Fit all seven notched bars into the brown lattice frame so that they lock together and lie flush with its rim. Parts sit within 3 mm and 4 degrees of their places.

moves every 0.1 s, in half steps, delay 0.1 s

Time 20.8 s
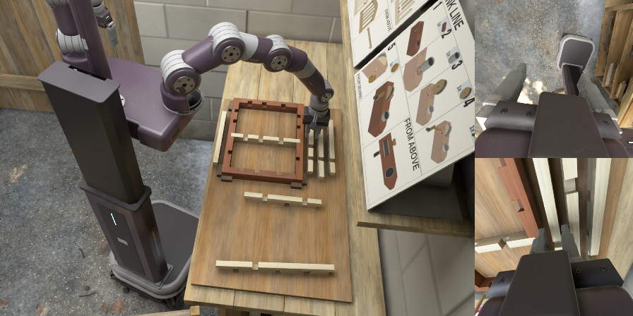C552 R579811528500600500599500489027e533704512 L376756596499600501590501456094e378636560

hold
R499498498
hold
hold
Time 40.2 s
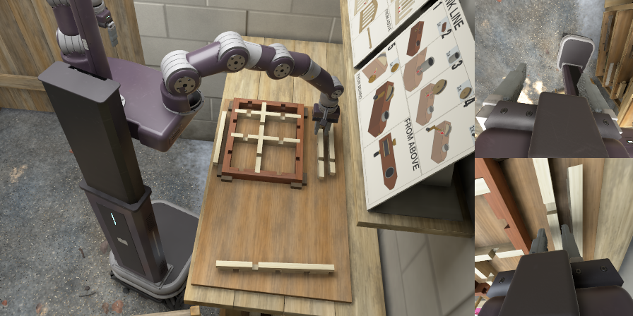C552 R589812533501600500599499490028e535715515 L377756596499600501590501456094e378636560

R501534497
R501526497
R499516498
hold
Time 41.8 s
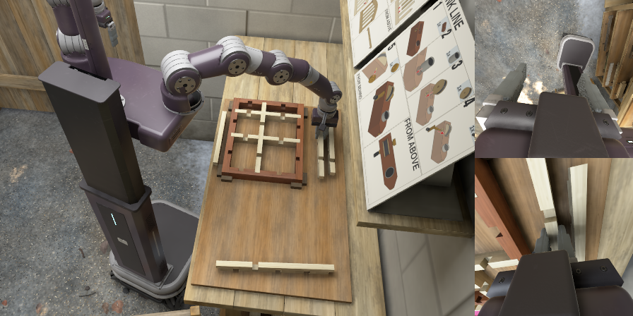C552 R589816533502600500599498490017e535718515 L377756597499600501590501456094e378636560

R495434498
R484434497
R459450499
R427470500
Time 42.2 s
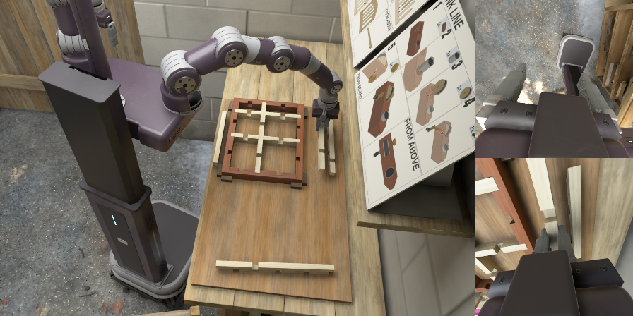C552 R585804533502600500599498490017e534703515 L377756596499600501590501456094e378636560

R402488501
R387498502500500504500
R383508502
R389520501
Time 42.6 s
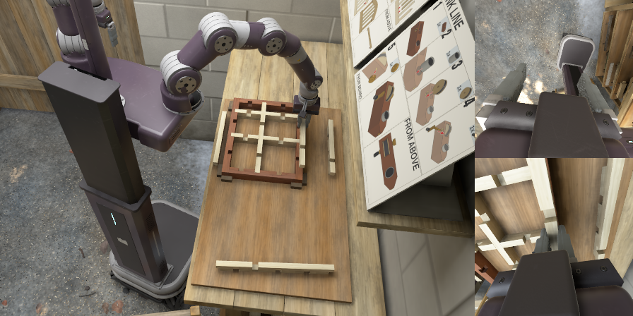C552 R563803534502600500599498490017e525690517 L376756596499600501590501456094e378636560

R413524501
R446520499
R475512497
R490506497
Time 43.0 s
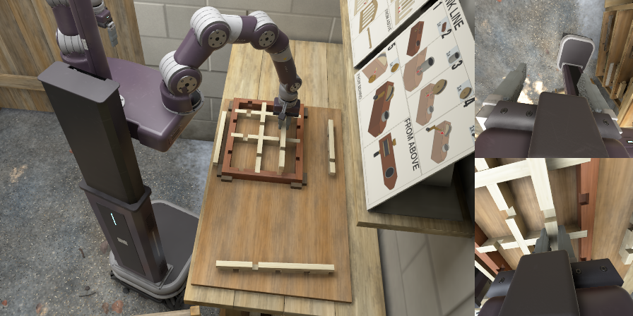C552 R550807534501600500599499490017e521689519 L377756596499600501590501456094e378636560

hold
hold
hold
R501506497
R503512497
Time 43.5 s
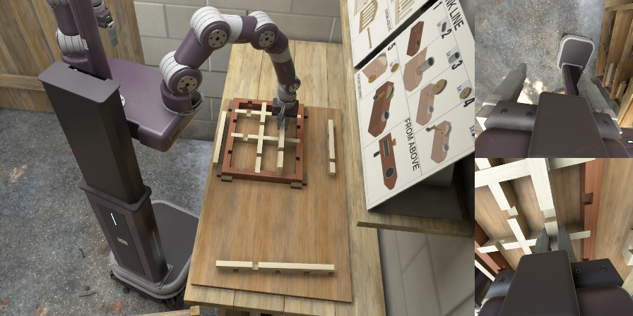C552 R550807534501600500599499490017e521689519 L376756596499600501590501456094e378636560

R503516497
R501518497
R499518496
R499518496e497522503 Le500504511
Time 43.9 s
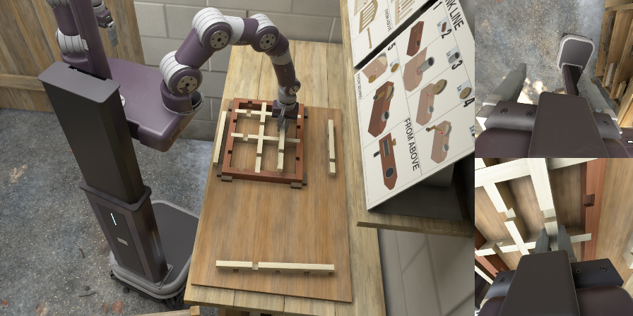C552 R550811534500600500599500490017e522692519 L377756596499600501590501456094e378636560

R501518497
R501518497
R501518497
R501520497
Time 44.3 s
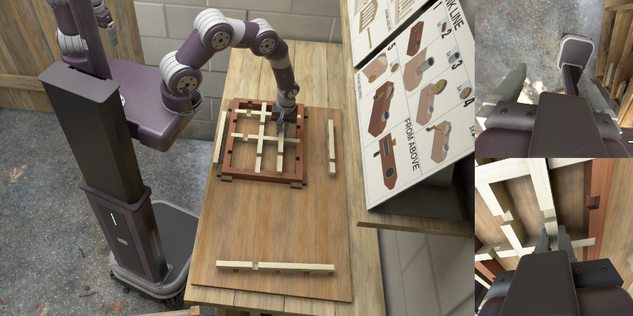C552 R550814534500600500600500490017e522696519 L376756596499600501590501456094e378636560

R501524497
R499522498
R499512498
hold
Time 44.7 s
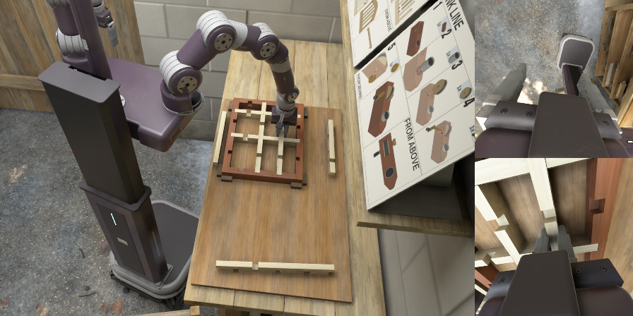C552 R550818534501600499599499490017e523699520 L377756597499600501590501456094e378636560

hold
hold
R501506497503500501511
hold
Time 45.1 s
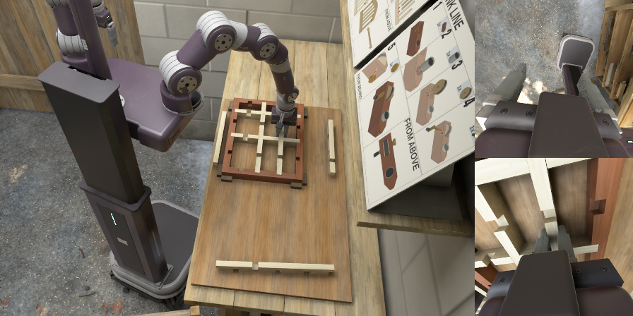C552 R550818534501600500599499490017e523700520 L376756596499600501590501456094e378636560

hold
R501500497
R499498496
R499492496
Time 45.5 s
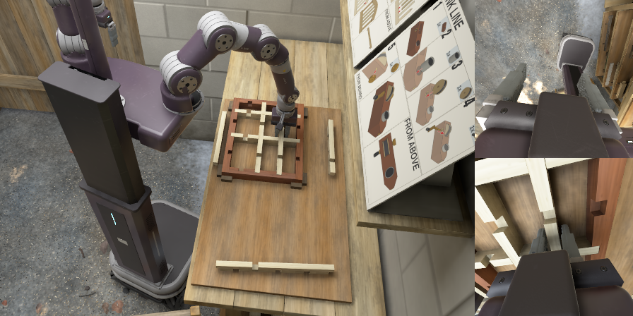C552 R550819534500600500599500490028e523700520 L377756597499600501590501456094e378636560

R501482497
R506458498
R513438495
R538434488
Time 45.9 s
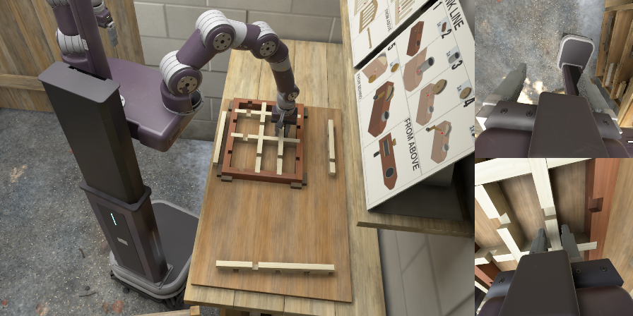C552 R551813534501600501599500490028e522693519 L377756596499600501590501456094e378636560

R569444480500500500500
R600464475
R615486471
R623504470
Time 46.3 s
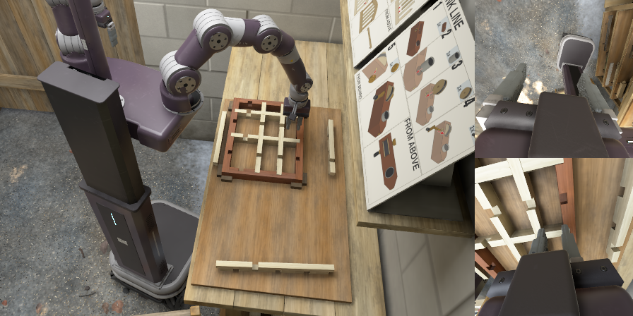C552 R566803531501600501599500490028e528693514 L376756596499600501590501456094e378636560

R623512470499500498500
R615526471
R605536473
R573536479e525594493 Le500504511
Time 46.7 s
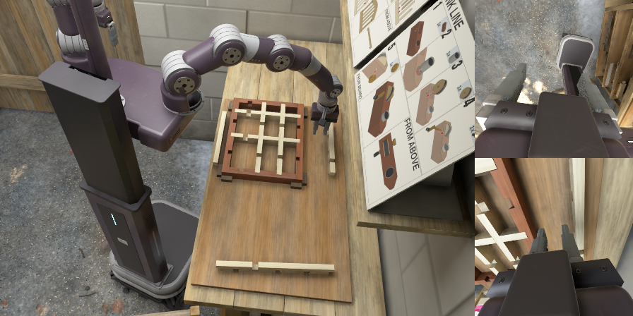C552 R591806526500600500600500490028e537713510 L377756597499600501590501456094e378636560

R540526487
R518512495
R506504498
hold
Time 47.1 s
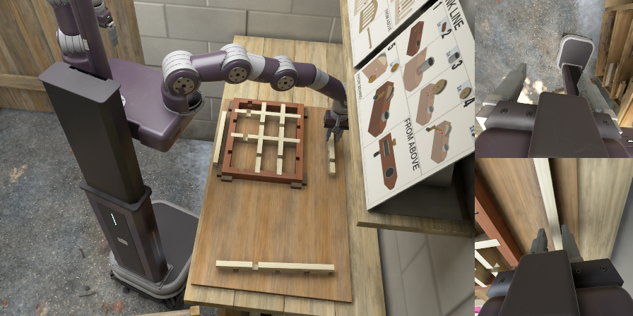C552 R599810524501600500599499490028e539721509 L377756597499600501590501456094e378636560

R501502497
hold
hold
R501510497
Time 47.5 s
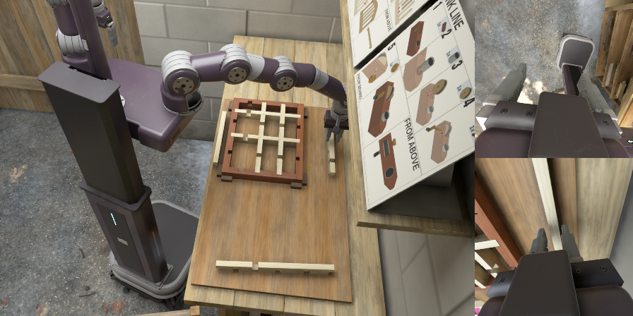C552 R599810524501600500599499490028e539721509 L377756596499600501590501456094e378636560

R501518497502500499500
R501528497e501522504 Le500504511
R502532499e502526506 Le501502513
R499530498
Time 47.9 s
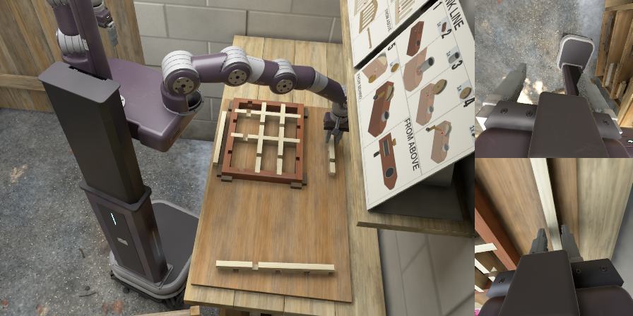C552 R599814524501600501599499490028e539725509 L376756596499600501590501456094e378636561

R501522497
R501512497
hold
hold
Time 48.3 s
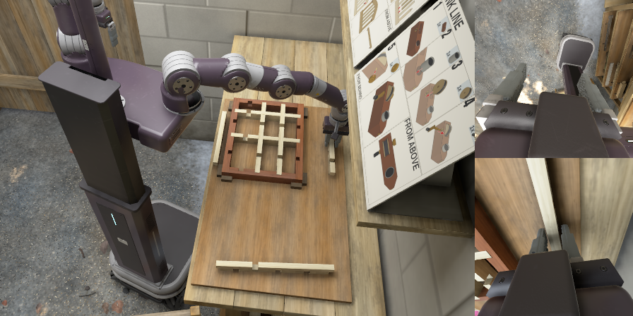C552 R599818524501600501599499490028e539729509 L377756596499600501590501456094e378636561

R501500497499500498472
hold
R501500497500500500500
hold
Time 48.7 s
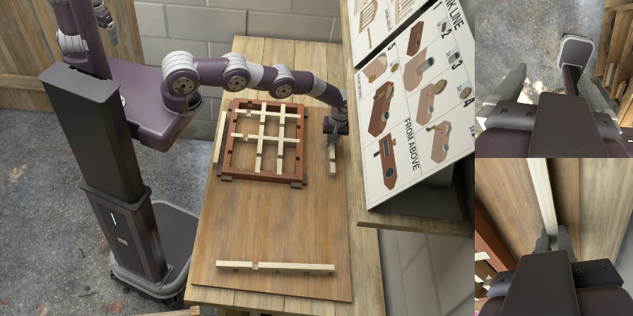C552 R599818524502600501599498490017e539729509 L377756596499600501590501456094e378636561

hold
R499492498
R499480498
R501456497
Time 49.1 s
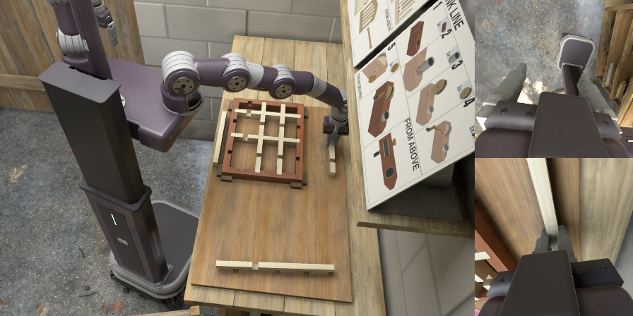C552 R599817524502600501599498490017e539726509 L377756596499600501590501456094e378636561

R499436496500502500500
R489432493501508502500
R472442489501518502500
R447464479501538502500e494404500 Le500504511
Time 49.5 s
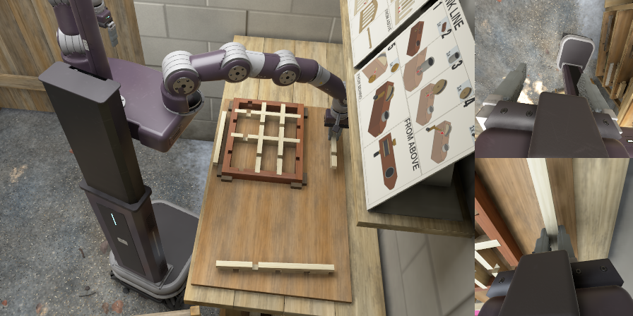C552 R597806523502600501599498486017e540708509 L377756596499600501590501456094e378636561

R424484473499556503500
R409498468499564503500
R404500468501568502500
R402500469501568502500
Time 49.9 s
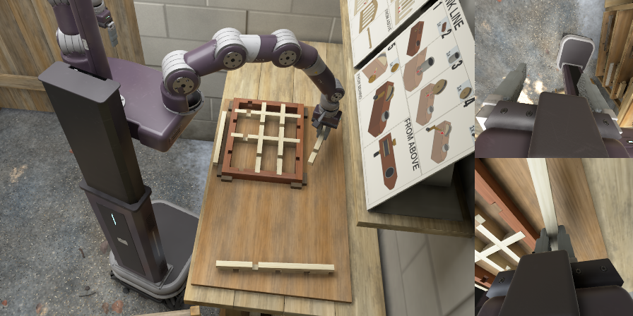C552 R582802518503600500586498449017e536691507 L377756596499600501590501456094e378636561

R402500469501570504500
R404500466500570504500
R404500466500570504500
R404502468501568502500
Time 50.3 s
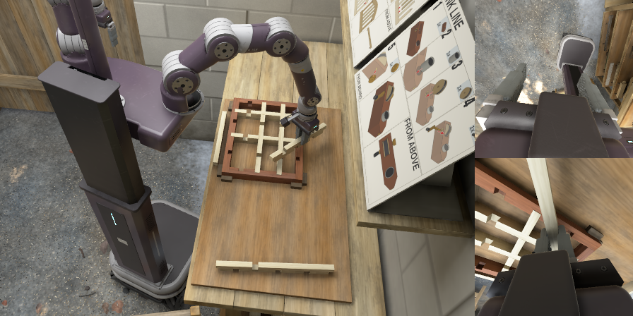C552 R562802512502600500551499414017e531682505 L377756596499600501590501456094e378636561

R404504468501568502500
R409514468501566502500
R418522471501560502500
R443524479501542502500e484514497 Le500504511
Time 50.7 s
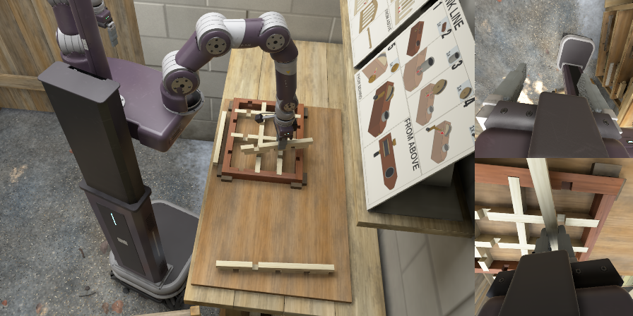C552 R542804506502600500505500400017e528680502 L376756596499600501590501456094e378636561

R467518487501522502500e481514501 Le500500511
R487510494501508502500
R497502497
hold
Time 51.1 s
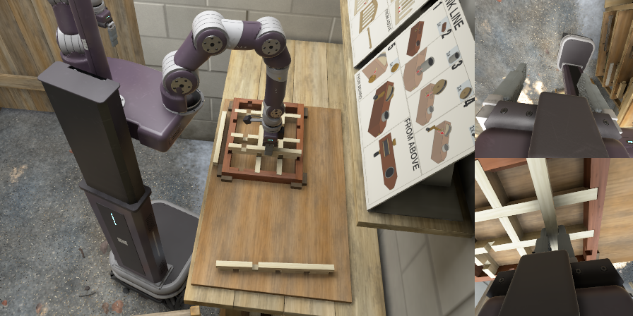C552 R536807504501600500490500401017e526682501 L377756597499600501590501456094e378636561

R501500497500500500500
hold
hold
R501504497
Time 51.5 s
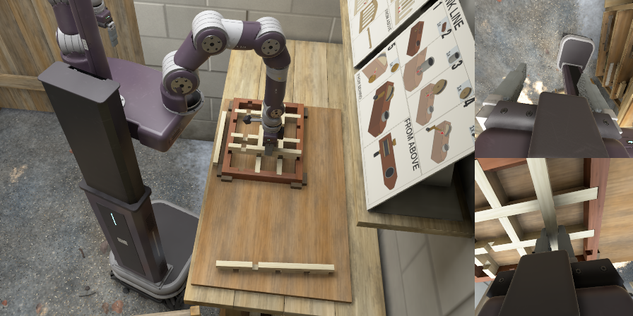C552 R535807504501600500490500401017e526682501 L377756596499600501590501456094e378636561

R502510499502500499500
R502514499
R502518499
R504518499e491518505 Le500504511
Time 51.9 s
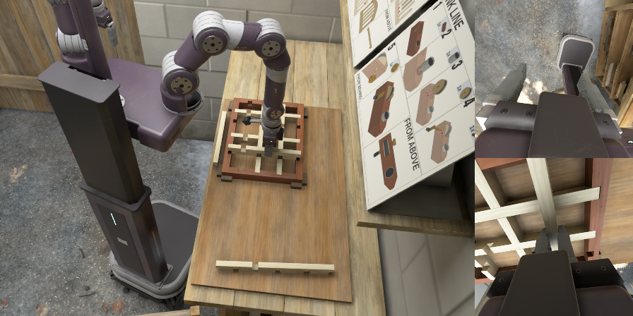C552 R535810504501600500490500401017e527685502 L377756596499600501590501456094e378636561

R501518497 Le500506504
R501516497
R501516497
R503518497e493518505 Le500502511
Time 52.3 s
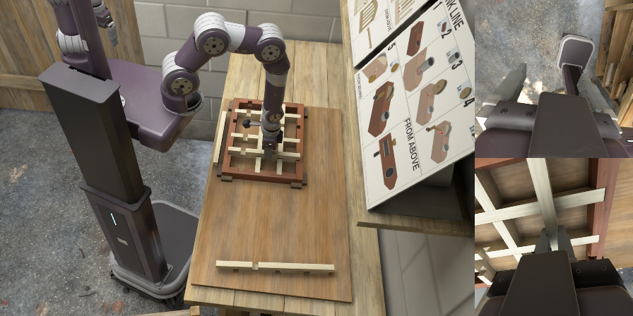C552 R535813504501600500490500401017e527688502 L376756596499600501590501456094e378636561

R503522497e489522504 Le501502513
R501522497
R501520497
R501512497
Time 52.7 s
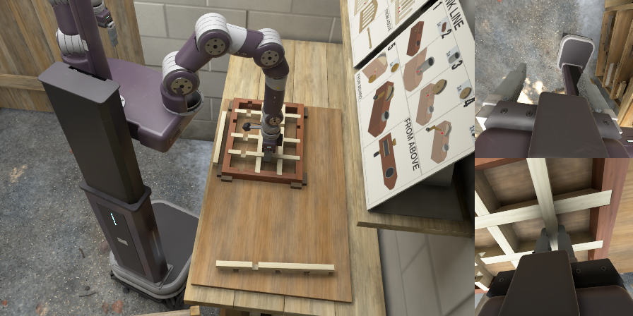C552 R535818504501600500490500401017e526693501 L377756597499600501590501456094e378636561

hold
hold
hold
R501506497502502499511e482506505 Le497504510
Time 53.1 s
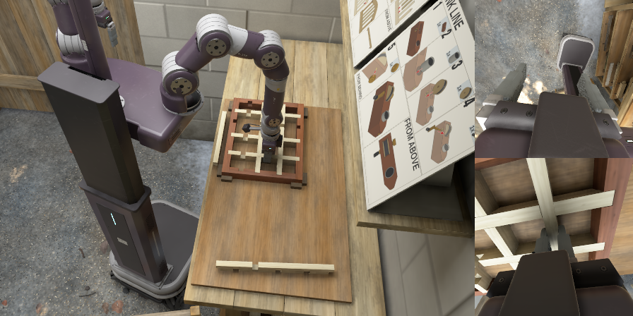C552 R535818504501600500490500401017e526693502 L376756596499600501590501456094e378636561

hold
hold
hold
R501494497
R503486497
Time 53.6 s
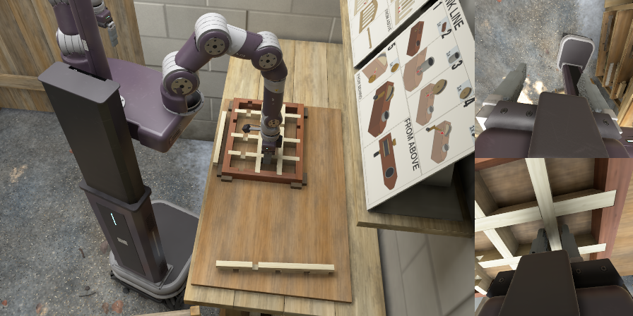C552 R535819504501600500489500401028e524693501 L377756597499600501590501456094e378636561

R502468495
R500444489
R500432466500498500500
R498440428e476444449
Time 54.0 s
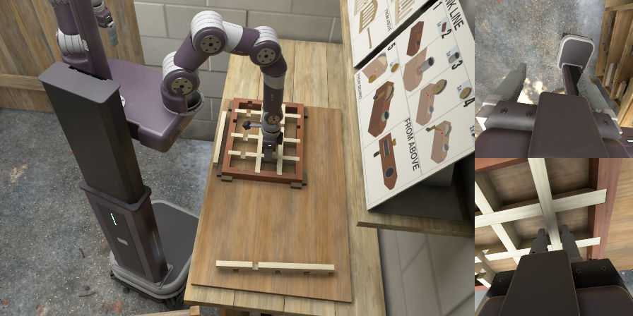C552 R536810503502600500489500401028e521684499 L377756597499600501590501456094e378636561

R496462394501498502500e479466427
R497484375501498502500e484486412
R496496365
R495500363498498501500
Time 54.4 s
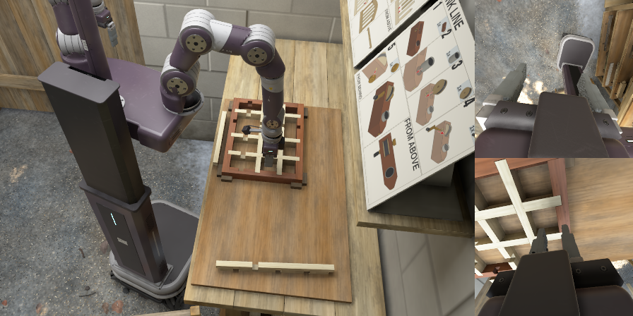C552 R535803482502600500491501400028e518679480 L376756596499600501590501456094e378636561

R494502361498496501500
R496502360498496501500
R494502359
R492502362498498501500
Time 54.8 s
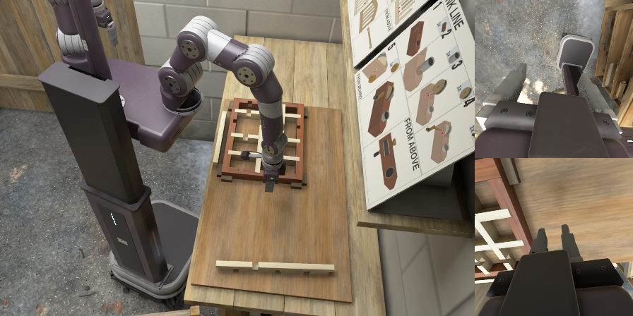C552 R534803455502600501493501400028e513681461 L377756596499600501590501456094e378636562

R494502361498496501500
R494502361
R494504361496498501500
R494508361496498501500
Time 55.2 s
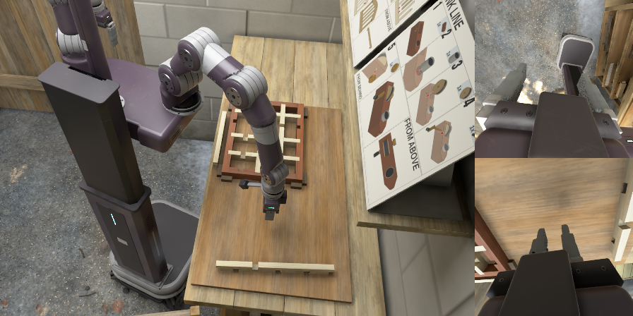C552 R533803427502600501495501400028e508687446 L377756596499600501590501456094e378636562

R495518363
R493534370498498501500
R494540395498496501500
R497532430
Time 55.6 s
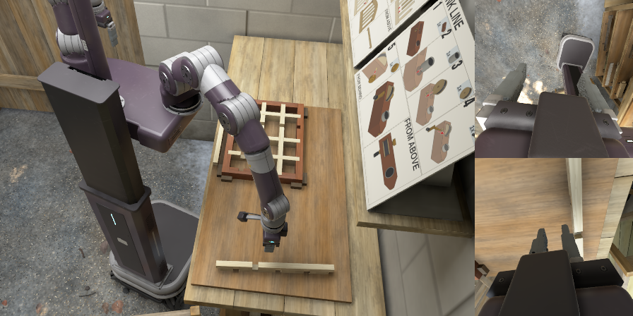C552 R532807401501600501497501400028e505700434 L377756596500600501590501456094e378636562

R500520461
hold
hold
hold
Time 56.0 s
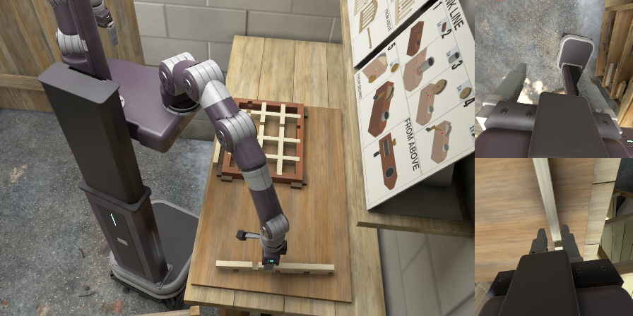C552 R531810394501600500498500400028e504704432 L377756597499600501590501456094e378636562

hold
hold
R500504496
hold
hold
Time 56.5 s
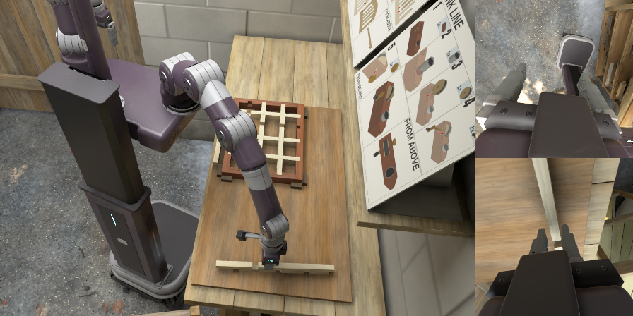C552 R531811394501600500498500400028e504704432 L377756596499600501590501456094e378636562

hold
R505510496
R505518496
R505528496
R503534497
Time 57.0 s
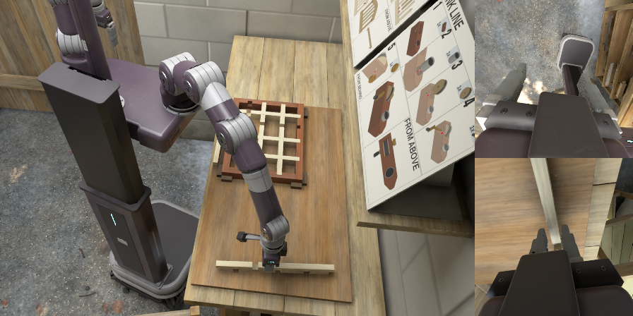C552 R532814394501600500498500400028e505707432 L377756596499600501590501456094e378636562

R501532497
R501524497
hold
R500506496
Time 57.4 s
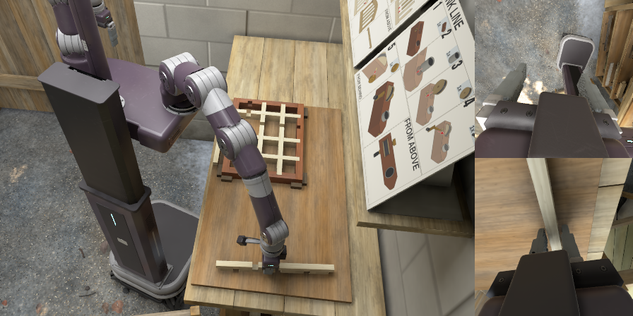C552 R532818394501600500498500400028e505711431 L377756596499600501590501456094e378636562

hold
hold
R503502497500500500472
hold
R501502497
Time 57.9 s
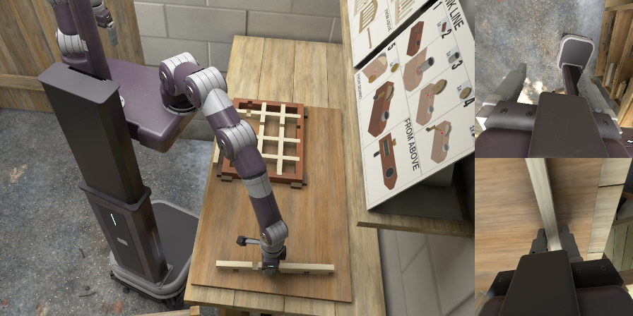C552 R532818394501600500498500400017e505712431 L377756596499600501590501456094e378636562

hold
R501500497
R501494497
R501482497
R502458495
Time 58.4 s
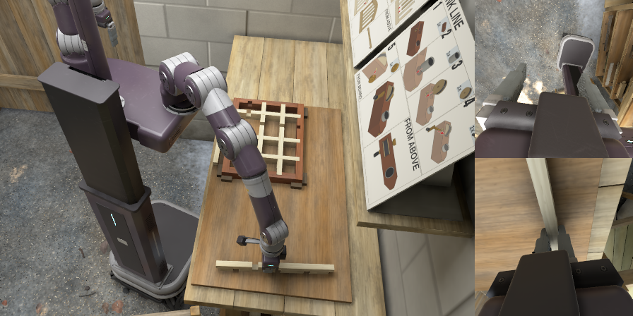C552 R532817394501600500498500400017e505710432 L377756596499600501590501456094e378636562

R503440497
R508436510500504500500
R514446531500510500500
R526468563501520502500
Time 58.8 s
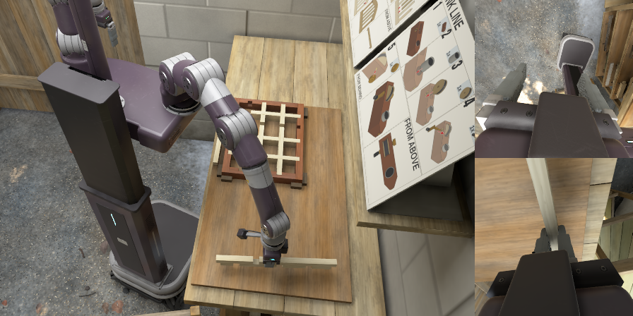C552 R533806396502600499496499400017e505697434 L376756596499600501590501456094e378636562

R537486591503530501500
R537498608503534501500
R534500613502536499500
R529502615502536499500
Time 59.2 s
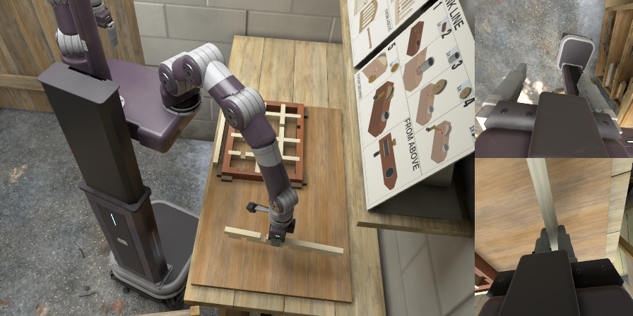C552 R539803415501600498475499403017e511689445 L377756597499600501590501456094e378636562

R524502615503538501500
R519502613503536501500
R515502614502536499500
R511502613502536499500
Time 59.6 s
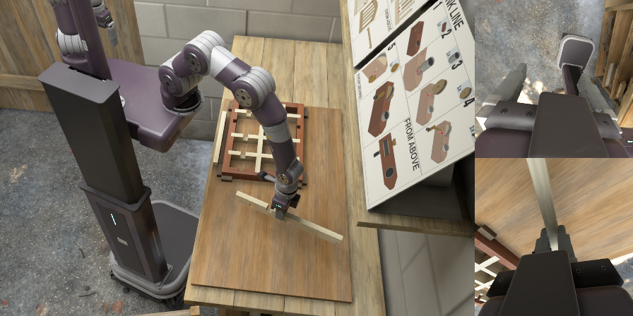C552 R544803439500600498450499413017e517685458 L377756596499600501590501456094e378636562

R505502614502538499500
R498500612503538501500
R493500612504536500500
R489502611504536499500
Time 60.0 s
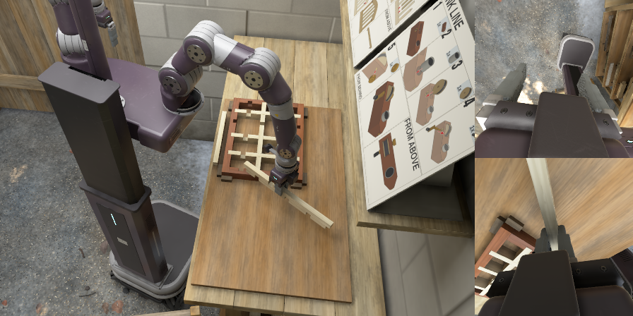C552 R544802463500600498428499430017e520681473 L377756597499600501590501456094e378636562

R484502611502538499500
R477502609502538499500
R475500608502536499500
R468500608503536501500
